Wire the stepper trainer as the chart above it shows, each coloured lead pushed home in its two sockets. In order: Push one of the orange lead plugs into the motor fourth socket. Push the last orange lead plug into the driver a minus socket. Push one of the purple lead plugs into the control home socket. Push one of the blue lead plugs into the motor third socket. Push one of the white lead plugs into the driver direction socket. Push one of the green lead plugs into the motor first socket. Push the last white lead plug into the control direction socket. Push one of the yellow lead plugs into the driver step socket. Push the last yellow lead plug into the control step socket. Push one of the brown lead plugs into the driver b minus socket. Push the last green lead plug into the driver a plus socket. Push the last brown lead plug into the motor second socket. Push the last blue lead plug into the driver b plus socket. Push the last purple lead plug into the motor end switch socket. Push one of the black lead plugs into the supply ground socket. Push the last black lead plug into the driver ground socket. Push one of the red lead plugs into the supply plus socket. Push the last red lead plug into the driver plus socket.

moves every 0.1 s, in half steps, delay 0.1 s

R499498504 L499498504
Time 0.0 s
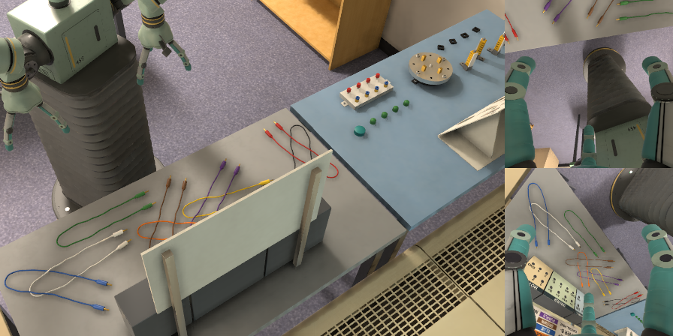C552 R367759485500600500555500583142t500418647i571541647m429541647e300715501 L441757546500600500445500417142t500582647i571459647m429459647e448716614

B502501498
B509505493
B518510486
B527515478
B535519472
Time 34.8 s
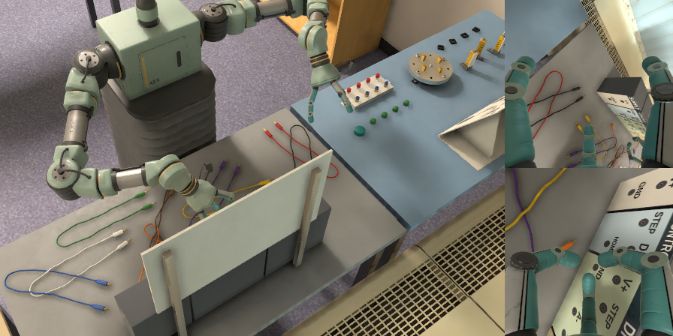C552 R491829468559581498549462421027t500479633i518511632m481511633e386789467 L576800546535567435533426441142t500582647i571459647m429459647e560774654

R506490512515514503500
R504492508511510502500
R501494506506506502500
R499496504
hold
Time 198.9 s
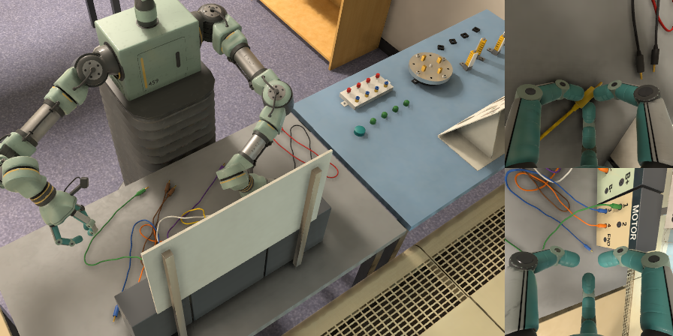C552 R403803431553583480508472404027t500478633i519511632m481510633e335797484 L525861505550582527572443539014t500515633i514493632m487493632e529788546

Lt500500499i499500500m501500500
Lt500498498i496502497m504502497
L501500503t500498498i495502496
Lt500496498i494503496m506503496
Li493503496m507503496
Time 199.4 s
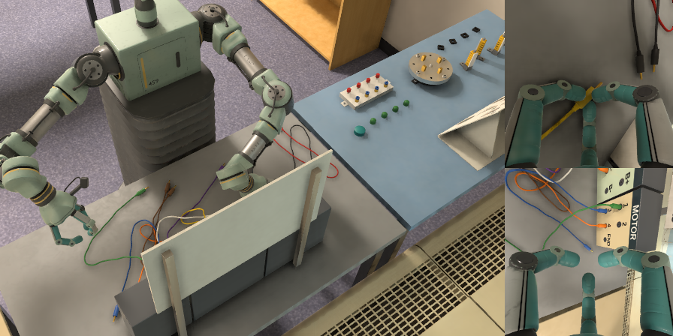C552 R403803431553583480508472404027t500478633i519511632m481510633e335797484 L525861505551582527572443539011t500513631i513494632m488494632e529788546

hold
L501496503t500497499i492503494m508504494
L501490503i491504494m509504494
L501482503i490504493m510504493
L501474503
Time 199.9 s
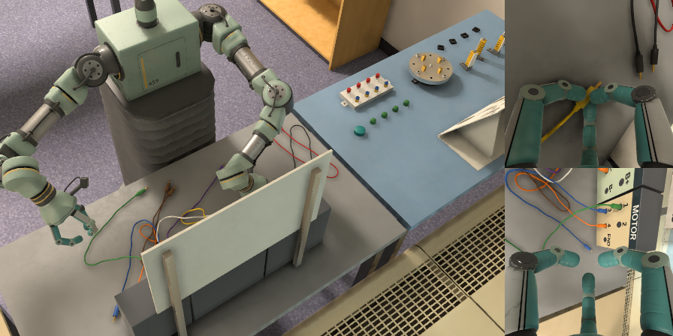C552 R403803431553583480508472404027t500478633i519511632m481510633e335797484 L525860504551582527572443539009t500510630i512494632m488494632e529787546

L499474504i489503493m511503493
hold
L501490503
L501496503
hold
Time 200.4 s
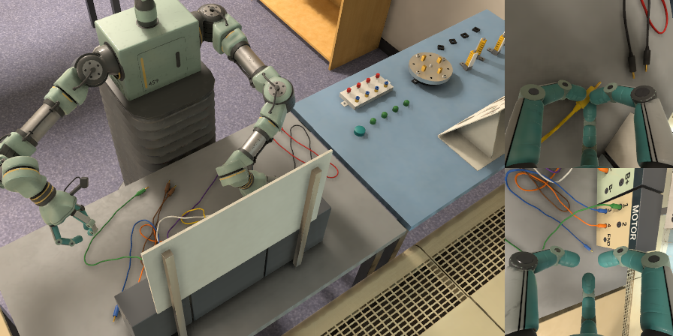C552 R403803431553583480508472404027t500478633i519511632m481510633e335797484 L525857505551582527572443539008t500510630i512494632m488495632e529784546

Lt500499501
Lm511502493
L501496503t500499500i488503492m512503492
L501482503500504500500t500498499i486504490m513503490
L501464503501508498500m514504490
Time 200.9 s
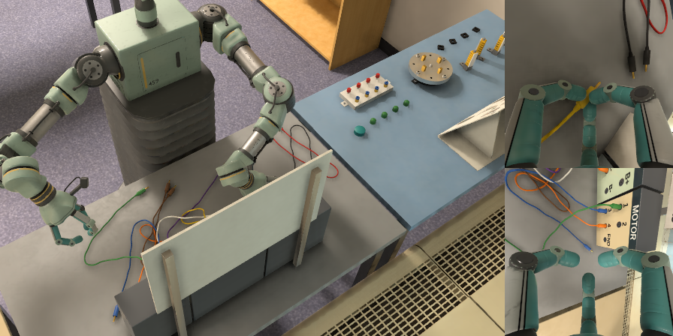C552 R403803431553583480508472404027t500478633i519511632m481510633e335797484 L525856505551582527572443538008t500509630i512494632m488494632e530784546

L500450500502520497500
L498448496501532496500i485504490m514503491
L496452492501542496500e512484508
L495454487502546494500t500499501e508492506
L495456482502546494500i486503490e507496505
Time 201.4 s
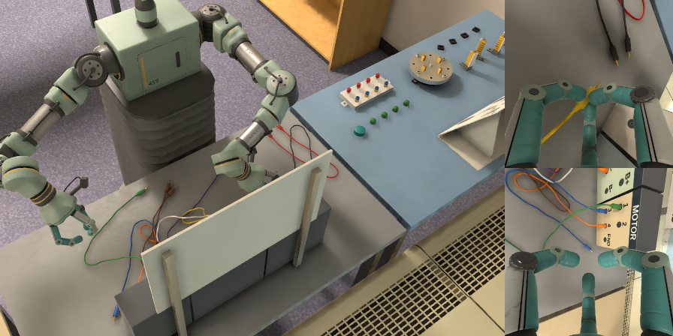C552 R403803431553583480508472404027t500478633i519511632m481510633e335797484 L525846502558580514578440519007t500509630i512494633m489495632e532777547

L495456479502546494500m514503490e507498505
L493458478500546493500
L489460478500546493500m514502491
L483462479499546494500t500500501
L480464479499546494500
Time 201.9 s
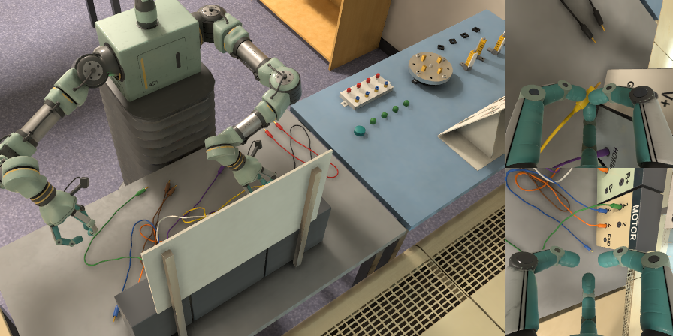C552 R403803431553583480508472404027t500478633i519511632m481510633e335797484 L523837496563577493576436491007t500508630i512494633m489495632e534776549

L476468481499546494500t500501501m513502491
L472470481497546493500
L469472481497546493500m513501492e508532510
L468476480496546495500i486503489m514501491e506536509
L473478476496544495500i485503489m514502491e510544514
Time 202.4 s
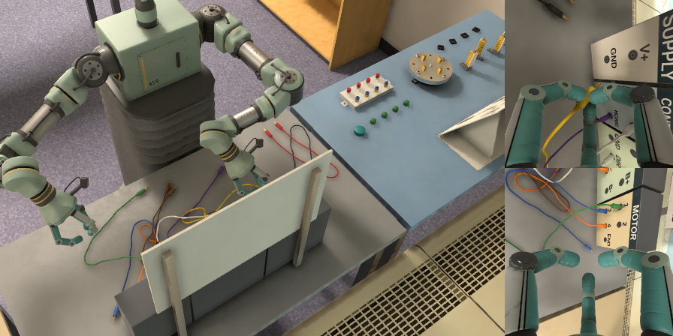C552 R403803431553583480508472404027t500478633i519511632m481510633e335797484 L517831491561574472567433468007t500509631i512494633m489495632e536779551

L479486471496546495500
L492490465496546495500m514501491
L508498464496546495500
L521504463495544497500
L528508463495540497500
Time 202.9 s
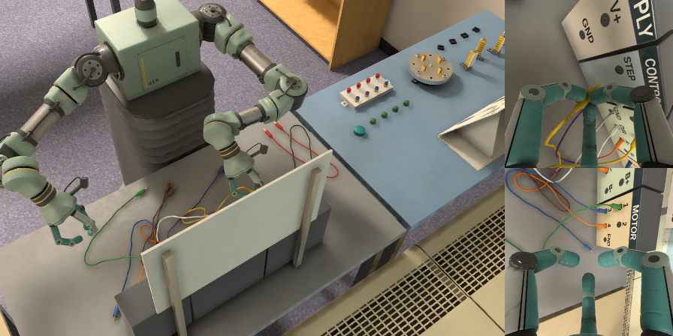C552 R403803431553583480508472404027t500478633i519511632m481510633e335797485 L515830481548571449548430447007t500509631i512494633m489495632e540791557

L531508463495528497500i485503488
L531506463497516498500
L520500470
hold
Lt500501501
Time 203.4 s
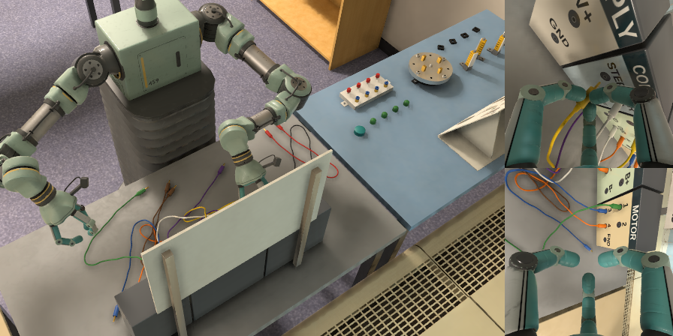C552 R403803431553583480508472404027t500478633i519511632m481510633e335797485 L520831474542570442540428443008t500509631i512494632m489494632e542794561

hold
L501498506i484503488
hold
hold
hold
hold
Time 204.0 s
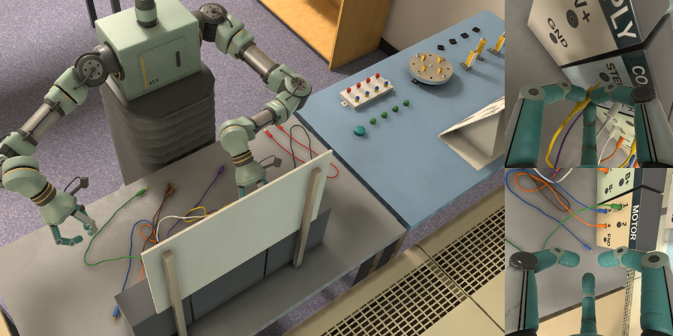C552 R403803431553583480508472404027t500478633i519511632m481510633e335797485 L520831474542569441540428443008t500510631i512494632m489494632e543794561

hold
hold
L501498503
L502498501
L504498498
L505498496
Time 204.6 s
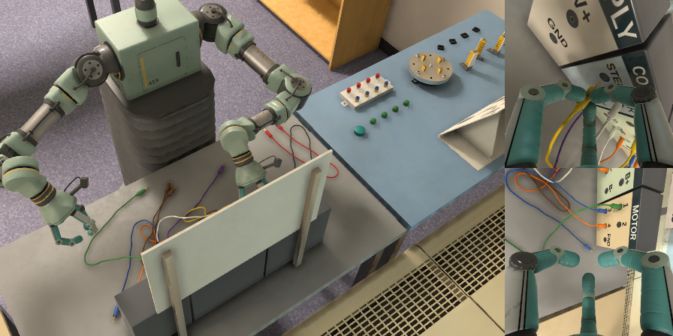C552 R403803431553583480508472404027t500478633i519511632m481510633e335797485 L521831473542569441540428443008t500510631i512494632m489494632e543794561

L505498496
L505498496
L505498496
L505496496
L505496496
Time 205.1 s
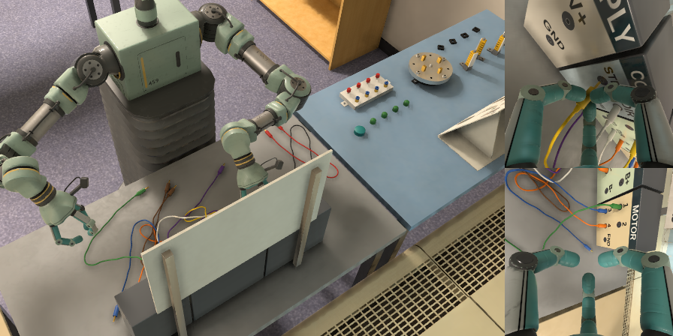C552 R403803431553583480508472404027t500478633i519511632m481510633e335797485 L522832472542569441540428443008t500510631i512494632m488494632e542794560

L505496496
L505496496497500501500
hold
L503498502498500499500t500500501
hold
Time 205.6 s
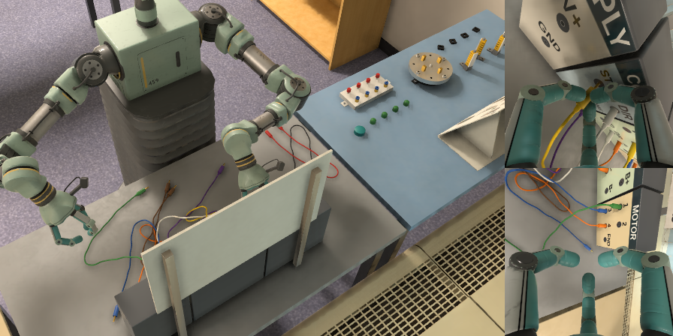C552 R403803431553583480508472404027t500478633i519511632m481510633e335797485 L522831470542569441540428444009t500511631i512494632m488494632e542794560

hold
L502496501498502499500i485503489m514502491
L504496498495502497500
L505496496490502493500i486503490m513502492
L507496497484500489500
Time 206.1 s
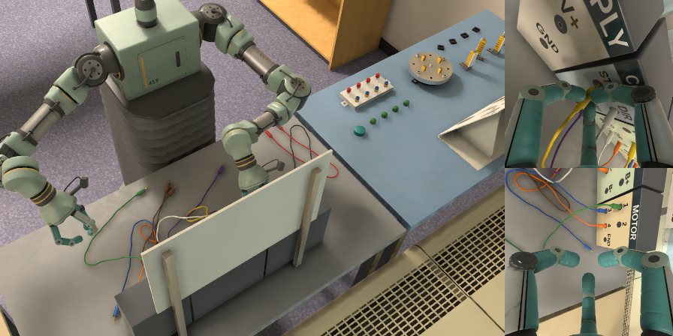C552 R403803431553583480508472404027t500478633i519511632m481510633e335797485 L523831470543566439537425445009t500510631i512493632m488493632e542795561

L507494497479500485500t500501501i487503491
L504494498479500485500m512502492
L503494499485500490500t500496496i491505493m509505493
Li491505494
L501498503500500500500
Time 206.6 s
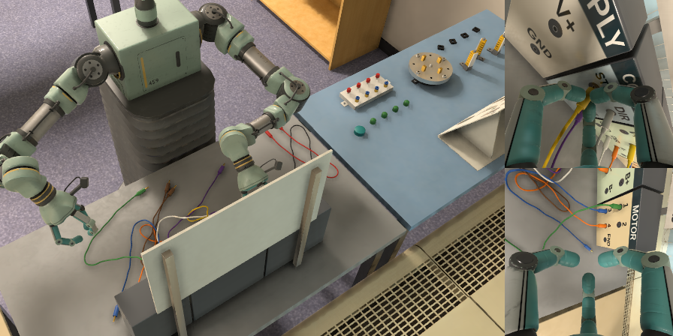C552 R403803431553583480508472404027t500478633i519511632m481510633e335797485 L524831469548555431531416455008t500509630i512494632m488494632e542799562

Lt500498499m510504494
hold
Lt500499500
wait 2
L501496503
L502494501498500499500i490504493
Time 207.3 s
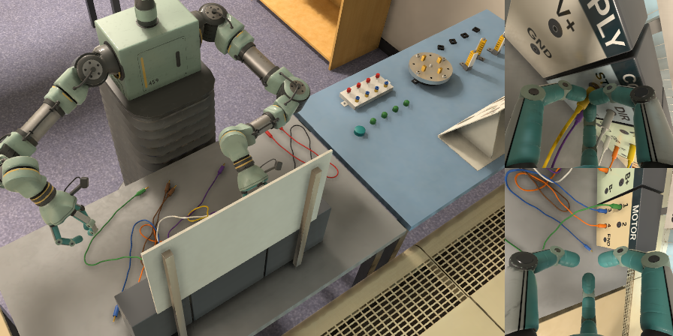C552 R403803431553583480508472404027t500478633i519511632m481510633e335797485 L524831469547556432531417454008t500509629i512494632m488494632e542799562

L503492499497500498500
Lm510504493
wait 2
L501496503i493502496m507502496
L499496504t500499500i498501499m502501499
Lt500501500i501500500m499500500
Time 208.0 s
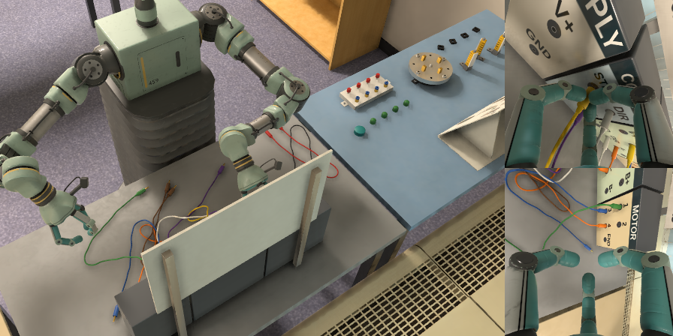C552 R403803431553583480508472404027t500478633i519511632m481510633e335797485 L524831469548555431530416455008t500509630i512494632m488494632e542799562

L498496506
L494498513t500503500i501499500m499499500
L490498518t500504500i502498500m498498500
L491498516t500508501i505496500m495496500
Lt500507502i504497500m496497500
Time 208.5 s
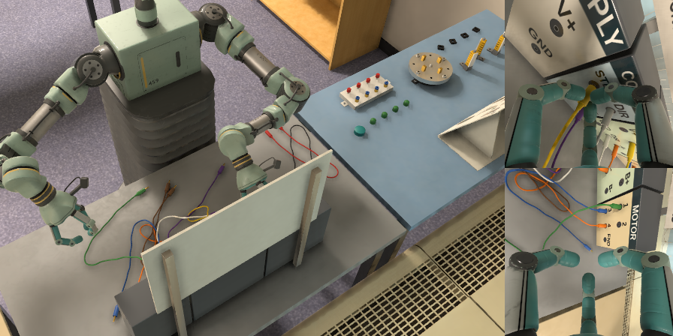C552 R403803431553583480508472404027t500478633i519511632m481510633e335797485 L523830470548554431530416455012t500511630i514493632m486494633e542800563

Lt500505502i502498500m498498500
Lt500503501m500499500
Lt500502501
L501498503498500499500
L503504499490500493500
L502510497484500489500
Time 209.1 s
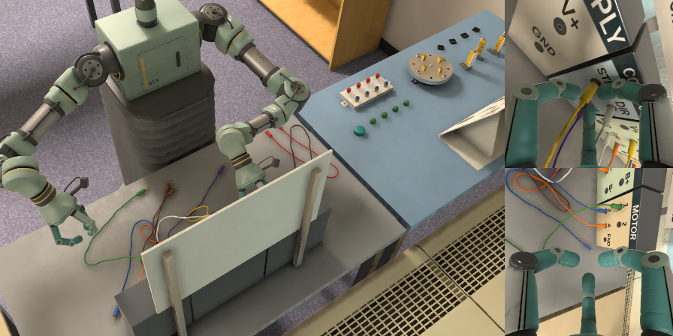C552 R403803431553583480508472404027t500478633i519511632m481510633e335797485 L522830471548554431530416455023t500520632i517490632m482490633e542800563

L502510497484500491500
hold
hold
hold
hold
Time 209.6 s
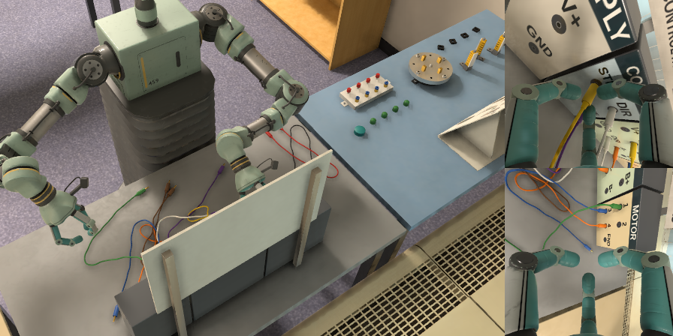C552 R403803431553583480508472404027t500478633i519511632m481510633e335797485 L523832470551546427526411462024t500520632i517490632m483490633e542803564

Lt500495500i496502500m505502500
hold
Lt500495500i496502500m505502500
Lt500496500i496502500m505503500
Lt500501500i496502500m504503500
Lt500499499i497502498m503502498
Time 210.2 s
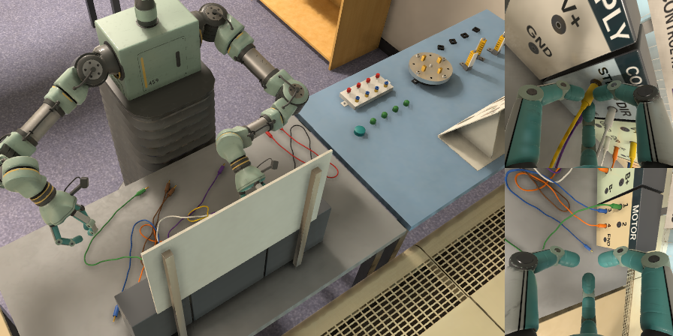C552 R403803431553583480508472404027t500478633i519511632m481510633e335797485 L523832470551546427526411462013t500514633i513492633m488493633e542803564

Lt500494495i492505493m508505492
Lt500489493i486507489m514508488
Lt500488492i485508488m514508488
Lt500489493
Li486507489
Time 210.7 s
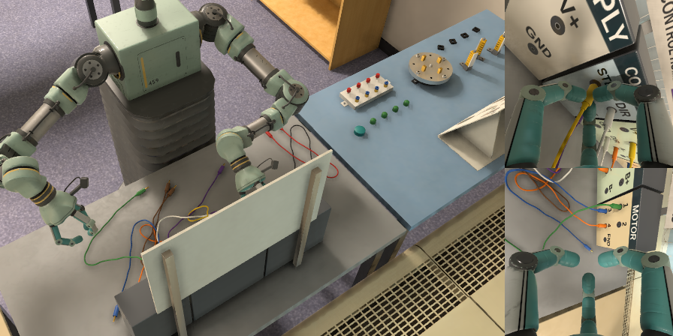C552 R403803431553583480508472404027t500478633i519511632m481510633e335797485 L523832470551545427526411463010t500514632i511494632m489495632e542803564

hold
Li487507490
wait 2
L502500501
L503500499
L504500498
L505500496
L509502494
L510502492m514507490
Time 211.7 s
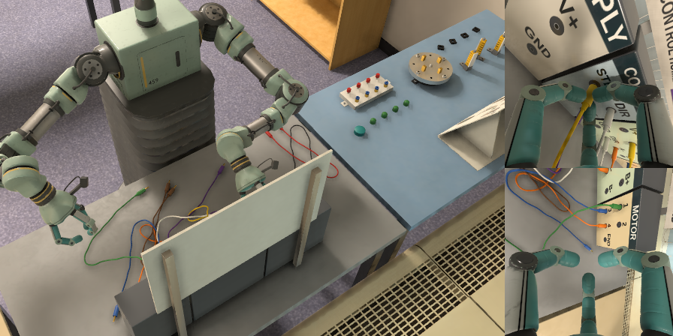C552 R403803431553583480508472404027t500478633i519511632m481510633e335797484 L523832470551545427526411463010t500514631i511494631m489494631e542803564

L511502491
L510500490
hold
hold
hold
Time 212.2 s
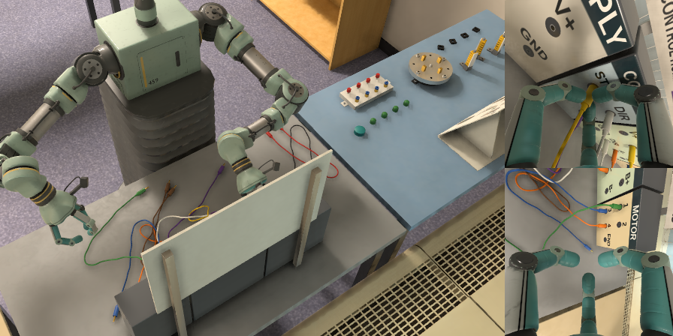C552 R403803431553583480508472404027t500478633i519511632m481510633e335797484 L524832468551545427526411463009t500513631i511493631m489494631e542802563

R508498491498498503500 L502500501t500495497i493504496m507504496
R515504481494498508500 L499498504t500501500i499500500m501500500
R525524471488494518500 L498498506t500502500i501500500m499500500
R528548466481490528500 L497496508t500503500i502499500m498499500
R528562466477486533500e562538477 L496494509t500503500
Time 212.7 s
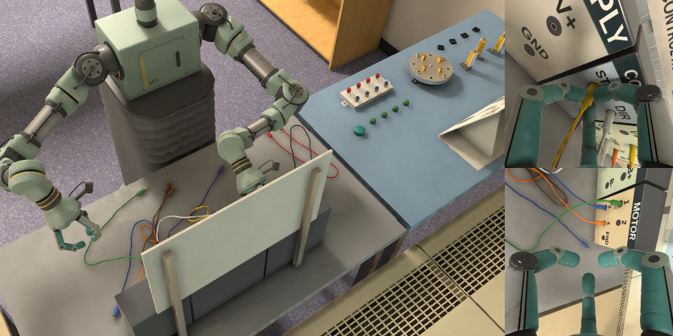C552 R406807426545586477515467407027t500478633i519511632m481510633e341798481 L523832469551546427526411462014t500515631i513493632m487493632e542803563

R527564468476486535500e567546481 L491490516t500499500i499500500m501500500
R526562469478484536500 L480482532t500503500i504497500m495497500
R528562470478484536500 L468472551502500497500t500504501i505497500
R527560472479482537500 L461466570511500491500t500505501m495497500
R525560474479480537500 L465462585523500484500i502499501
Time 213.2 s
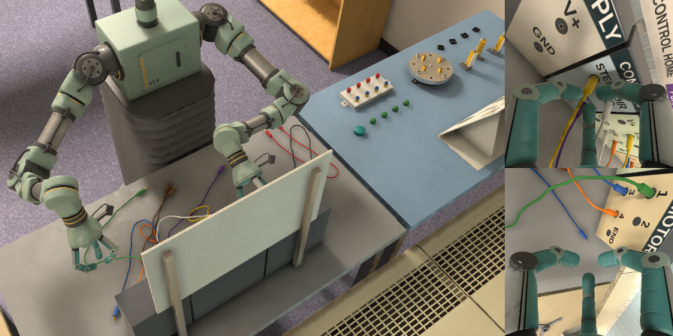C552 R411822418525591466536459416027t500478633i519511632m481510633e354807478 L519828476551546428524411460024t500520632i518490632m483490632e542804564

R523558474481480535500 L496462594531500480500t500501501m499499501
R521558476481480535500e562546502 L531464596536498479500e525480520
R519558479481478535500 L563468595537496482500
R519558484482478536500 L578468591536494486500
R515560489482478536500 L585470588533494491500e559416553
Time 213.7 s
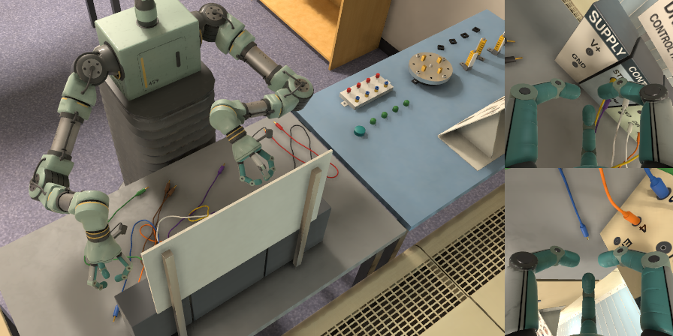C552 R415835412508590457558461429027t500478633i519511632m481510633e364815478 L523822495558555440514420441026t500521633i518490633m482489633e545802568

R511560491483478535500 L585470588532492496500
R508560496482476534500 L585470588529492500500
R504558501483478532500 L585470588525492505500
R502556504488484521500 L585470588523494509500
R501550506495492511500 L585470588520494514500
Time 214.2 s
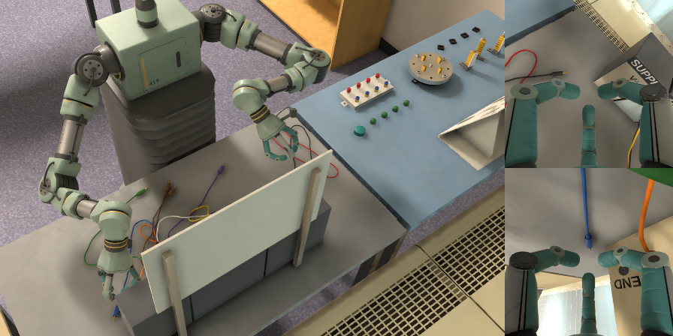C552 R417850410493583445579471446027t500478633i519511632m481510633e367823482 L545816516561567457517436425026t500521633i518490633m482489633e560784588

R501532503 L585470588515494517500e533490615
R501516503 L586470586511496520500
R499502502 L588472587507498522500
Ri500500501 L588470587503500524500
L587472589496502527500e498508633
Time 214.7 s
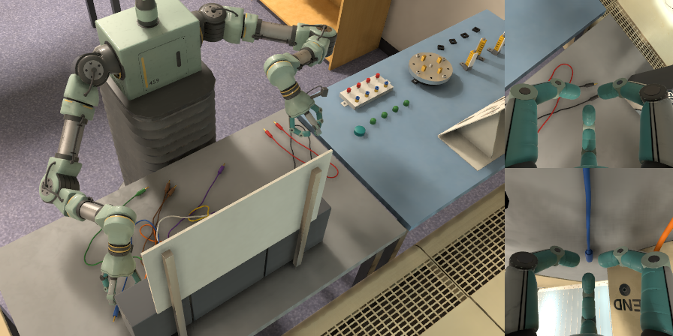C552 R417855410492583445580472447027t500478633i519511632m481510633e367825483 L562811534552578465527446420026t500521633i518490633m482489633e566782610

L585470588492504529500
Ri500499500 L585472588488506528500
L585472585483508527500
L576474577481510524500
L564476566482510519500
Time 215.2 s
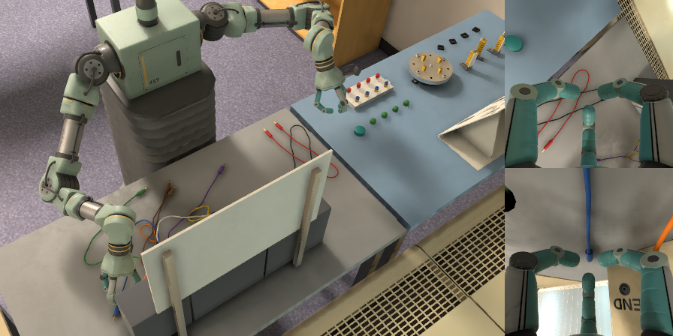C552 R417855410492583445580472447027t500478633i519510633m481510633e367824483 L581805553532584457536447423026t500521633i518490633m482489633e563781641

L539484542488506511500
Ri499500499 L518490520494502505500
hold
hold
hold
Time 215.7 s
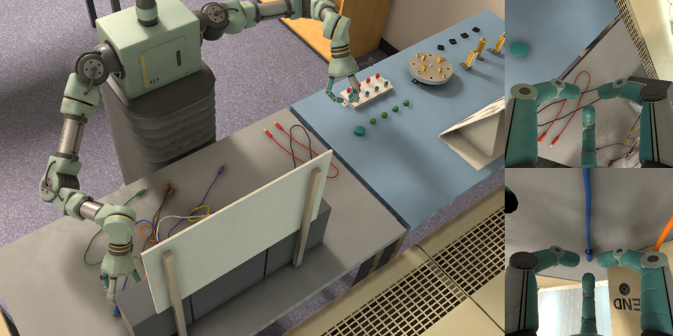C552 R417855410492583445580472447026t500478633i518510632m481510633e367824483 L587803560524583450537444426026t500521633i518490633m482489633e559777654

hold
L496498502
R497498501i500501500 L494498501
R496498499 L493498500
hold
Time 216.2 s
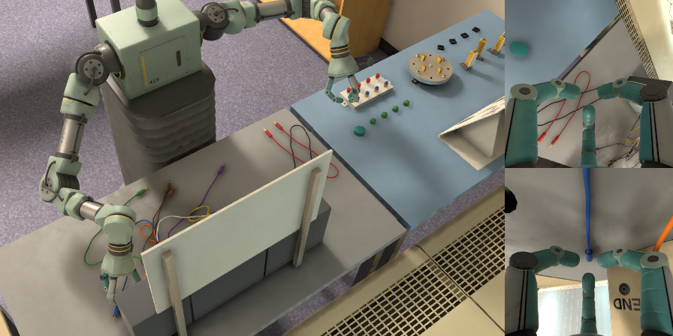C552 R417855410492583445580472447027t500478633i518511632m481510633e367824483 L587803560525583450537444426026t500521633i518490633m482489633e559777654

Ri501500501
hold
hold
R499512502
R499526502
R499534502
